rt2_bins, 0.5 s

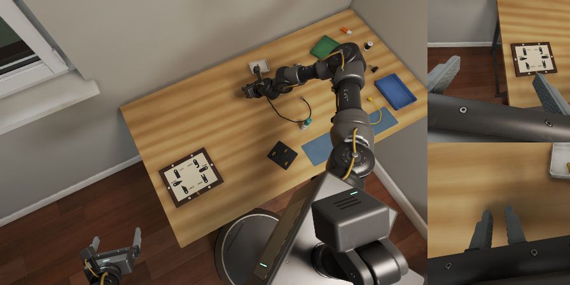R 526 -582 75, 60 -24 -76, -37 -93 0, 20. L 509 242 377, 50 -50 -71, -70 -71 0, 110. Base. Camera 260 101 1188, 20 -30 -93, -84 -55 -1

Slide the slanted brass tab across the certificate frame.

0 113 222 133 130 133 131 209 128 128 128 128 128 128 0 128 128 128
